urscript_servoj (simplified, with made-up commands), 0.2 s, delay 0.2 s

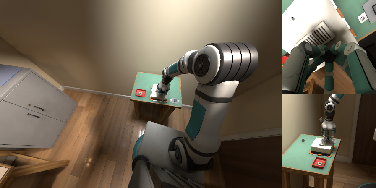R joints -21 28 117 -1 35 -164, 496 167 104, 1 -1 -100, -99 -10 0, 20, tips 0 -18 146, 17 -5 147, 11 14 146, -10 15 146, -16 -5 146. Torso joints 704. Camera 6 209 834, 48 16 -86, 31 -95 0
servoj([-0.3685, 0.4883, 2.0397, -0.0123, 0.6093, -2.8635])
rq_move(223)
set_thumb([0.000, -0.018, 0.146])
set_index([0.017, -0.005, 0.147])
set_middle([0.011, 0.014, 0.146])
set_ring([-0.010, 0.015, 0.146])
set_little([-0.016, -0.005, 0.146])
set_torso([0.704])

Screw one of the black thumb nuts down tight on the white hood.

servoj([-0.4099, 0.4918, 2.0908, -0.0050, 0.5586, -2.8831])
rq_move(248)
set_thumb([0.000, -0.009, 0.142])
set_index([0.005, -0.003, 0.140])
set_middle([0.003, 0.005, 0.140])
set_ring([-0.003, 0.004, 0.140])
set_little([-0.005, -0.002, 0.140])
